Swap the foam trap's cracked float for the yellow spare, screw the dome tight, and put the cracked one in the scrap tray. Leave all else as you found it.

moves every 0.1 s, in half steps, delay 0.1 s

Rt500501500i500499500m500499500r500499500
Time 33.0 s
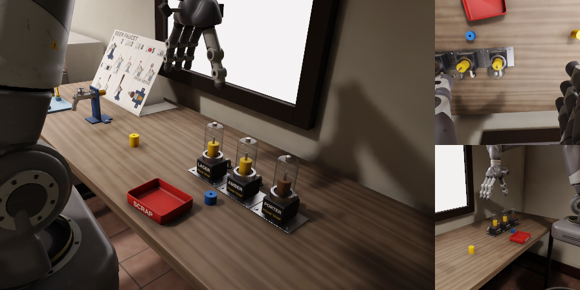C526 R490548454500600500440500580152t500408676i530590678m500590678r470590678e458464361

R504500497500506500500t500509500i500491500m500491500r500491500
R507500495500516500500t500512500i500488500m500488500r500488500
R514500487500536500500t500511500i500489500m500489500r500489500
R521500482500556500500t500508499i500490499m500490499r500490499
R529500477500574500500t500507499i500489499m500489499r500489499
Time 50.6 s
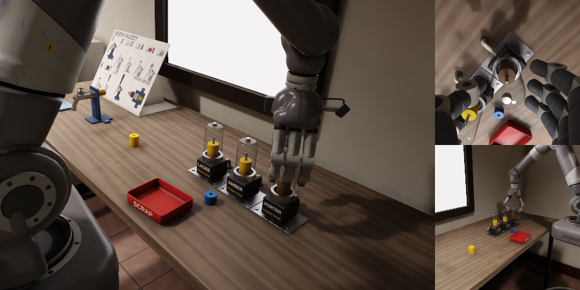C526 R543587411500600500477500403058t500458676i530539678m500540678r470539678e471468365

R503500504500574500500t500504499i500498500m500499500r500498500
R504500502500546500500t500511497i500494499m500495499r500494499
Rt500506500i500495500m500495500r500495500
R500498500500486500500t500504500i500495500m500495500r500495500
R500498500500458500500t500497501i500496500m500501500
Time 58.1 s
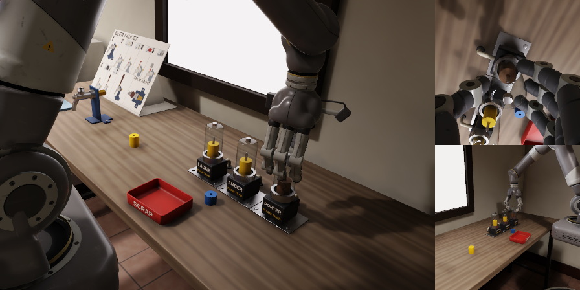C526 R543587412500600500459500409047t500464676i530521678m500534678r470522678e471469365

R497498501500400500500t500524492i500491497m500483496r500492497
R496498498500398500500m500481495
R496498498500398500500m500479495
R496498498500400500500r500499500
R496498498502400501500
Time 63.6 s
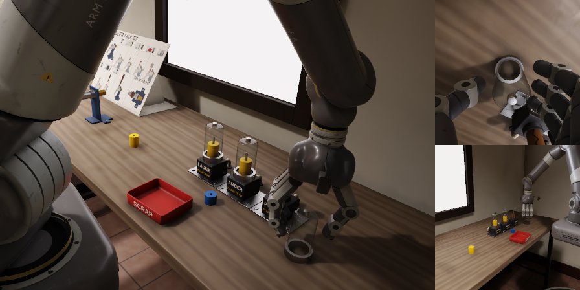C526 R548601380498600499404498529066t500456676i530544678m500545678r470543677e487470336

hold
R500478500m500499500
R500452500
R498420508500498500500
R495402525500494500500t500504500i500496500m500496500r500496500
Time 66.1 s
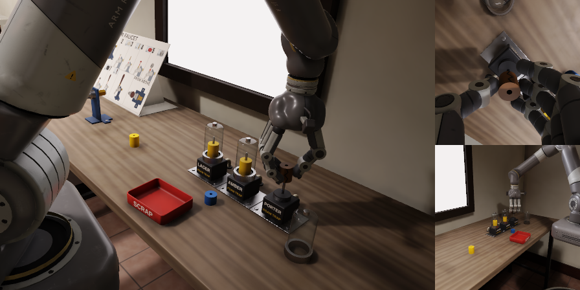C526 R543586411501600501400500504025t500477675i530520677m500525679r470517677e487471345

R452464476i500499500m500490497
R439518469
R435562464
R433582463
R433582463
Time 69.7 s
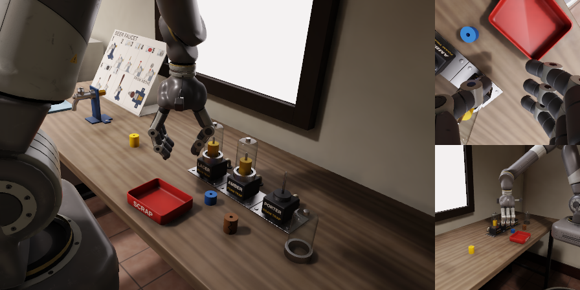C526 R480591439500600499400500503045t500465676i530533678m500534678r470533678e471467359

R429496596
R429494596
R429496596
R427496595
R427498595
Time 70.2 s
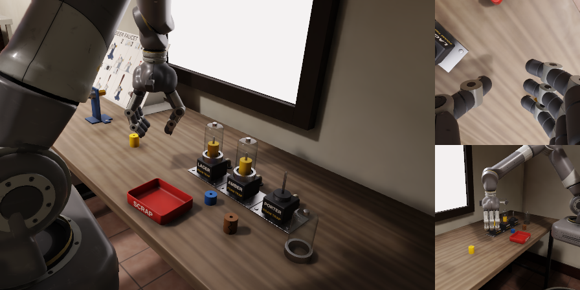C526 R460590466500600499400500503045t500465676i530533678m500534678r470533678e473476380

R430504594
R439530583
R449556568
R471560541
R490550515
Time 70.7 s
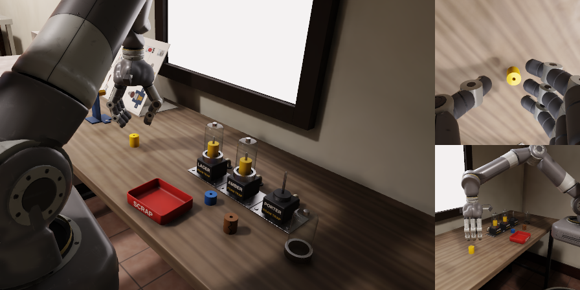C526 R442597490500600498400500503045t500465676i530533678m500534678r470533678e467491402

R500526500
hold
hold
hold
R503500499
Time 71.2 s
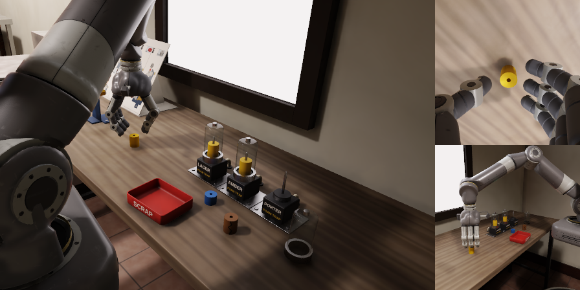C526 R441603492500600499400500503045t500465676i530533678m500534678r470533678e467494405

hold
R503500499
hold
hold
hold
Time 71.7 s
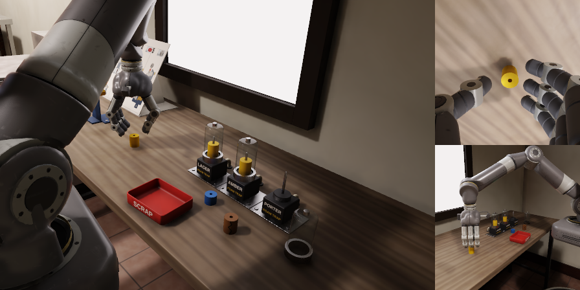C526 R441604492500600499400500503045t500465676i530533678m500534678r470533678e467494405

R498518504t500501500i500499500m500499500r500499500
R495538509t500504499i500497499m500497499r500498499
R494546506t500507500i500492500m500492500r500493500
R497544501t500511500i500488500m500488500r500489500
R501526498t500510500i500489500m500489500r500489500
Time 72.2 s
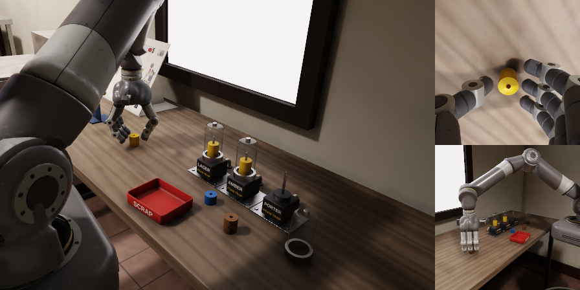C526 R440611493500600499400500503037t500469675i530529678m500529678r470530678e467498408

Rt500501500i500499500m500499500r500499500
Rt500504499i500499499m500499499r500499499
Rt500507498i500499499m500497498r500499499
Rt500509498i500496499m500495499r500496499
Rm500495499
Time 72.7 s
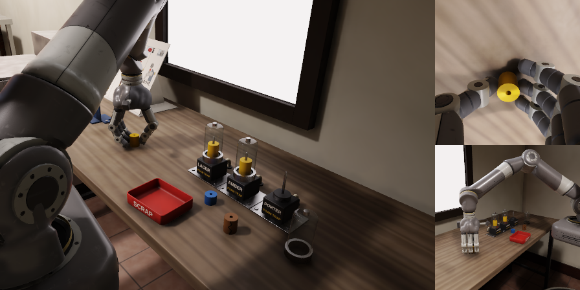C526 R440614493500600499400500503025t500476675i530522677m500524678r470523677e467499409

Rm500494499
Ri500498500m500492498r500498500
R498500499i500498500m500491498
R497500501
Rr500499500
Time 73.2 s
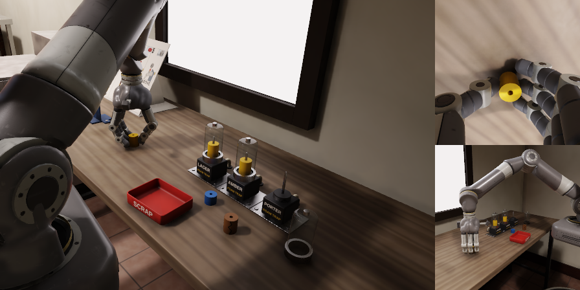C526 R440614493500600499400500503024t500478675i530519677m500525678r470520677e467499409

Rt500505499i500499500
Rm500491498r500499500
hold
R500488500
R500468500
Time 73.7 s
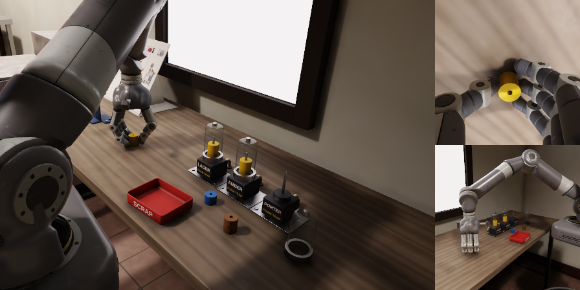C526 R440614493500600499400500503024t500478675i530518677m500525679r470519677e467499409

R500436500t500507498i500499500m500491497r500499500
R499406497
R504386497
R511382492e498458462
R531396476e507458454
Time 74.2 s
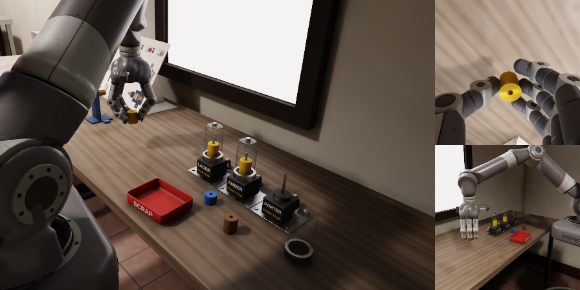C526 R441590492500600500400500503023t500478675i530517677m500525679r470518677e465491403

R559422455i500499500m500489497
R580450437499500502500
R591476427
R597490423499500502500
R596492425
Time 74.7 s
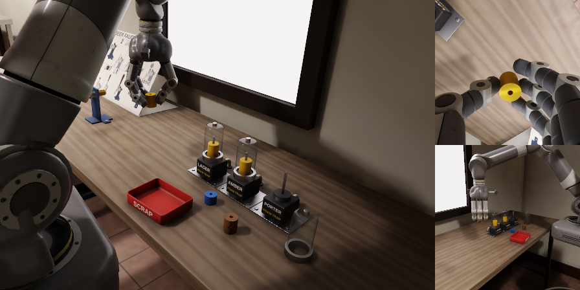C526 R460575477499600500400499503023t500478675i530516677m500525679r470518677e470478385

R594492424499500502500
R594494424
R596492425499500502500
R593492426
R593492426
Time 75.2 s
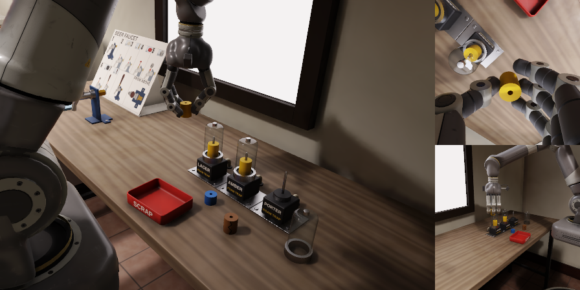C526 R486573457497600501400497503023t500478675i530516677m500525679r470518677e473470366

R594492424499500502500
R594492424
R596492425
R593492426499500502500
R593492426
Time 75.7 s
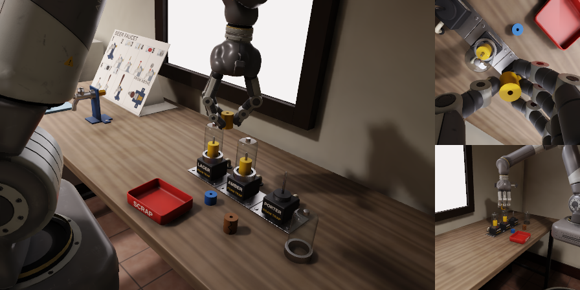C526 R513570436496600501400496502023t500478675i530516677m500525679r470518677e474466353

R596492425
R595494427500500500500e525506471
R589512430
R579542436499500502500
R555558457
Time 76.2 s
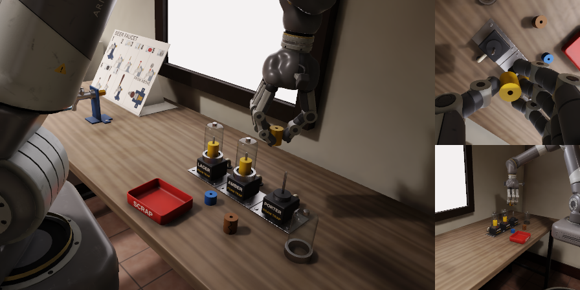C526 R536570417495600502400495502023t500478675i530516677m500525679r470518677e480468345

R527556480
R506538494
R500516500
hold
hold
